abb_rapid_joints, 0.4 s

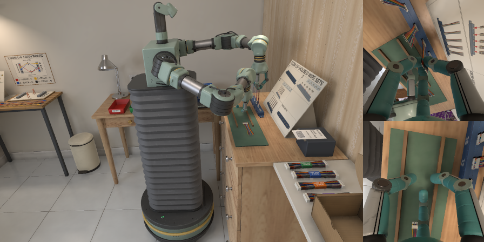R joints 67 44 -72 113 -119 87 -119, 451 -103 1003, 0 45 -89, 93 -33 -17, 29, tips 0 -22 147, 19 11 147, -20 11 146. L joints 95 1 -90 69 -126 114 33, 554 -45 1094, 3 3 -100, 100 6 3, 0, tips 0 8 145, 5 -4 145, -5 -4 145. Torso joints 465. Base. Camera 228 -1411 1588, -9 89 -45, 99 5 -9
T_ROB_R: MoveAbsJ [66.6,43.7,-71.8,113.2,-119.4,87.1,-118.9], vmax, fine, tool0;
T_ROB_R: g_MoveTo 28.9;
T_ROB_R: Set_thumb [0.0,-22.5,146.5];
T_ROB_R: Set_index [19.4,11.1,146.6];
T_ROB_R: Set_middle [-19.5,11.3,146.5];
T_ROB_L: MoveAbsJ [94.7,1.2,-89.5,68.5,-125.8,113.8,33.1], vmax, fine, tool0;
T_ROB_L: g_MoveTo 0.0;
T_ROB_L: Set_thumb [0.0,8.2,145.4];
T_ROB_L: Set_index [4.8,-3.6,145.0];
T_ROB_L: Set_middle [-5.2,-4.1,145.4];
Set_torso [465.4];
Set_base [0.0,0.0,0.0];

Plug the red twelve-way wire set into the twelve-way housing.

T_ROB_R: MoveAbsJ [66.5,43.8,-71.8,113.4,-119.5,87.1,-118.8], vmax, fine, tool0;
T_ROB_R: g_MoveTo 31.2;
T_ROB_R: Set_thumb [0.0,-23.5,146.5];
T_ROB_R: Set_index [20.3,12.1,146.6];
T_ROB_R: Set_middle [-20.5,12.3,146.5];
T_ROB_L: MoveAbsJ [95.1,1.3,-89.4,68.8,-125.7,114.0,33.2], vmax, fine, tool0;
T_ROB_L: Set_thumb [0.0,8.3,145.5];
T_ROB_L: Set_index [4.8,-4.1,145.1];
T_ROB_L: Set_middle [-5.3,-4.6,145.6];
Set_base [-0.1,0.0,0.0];
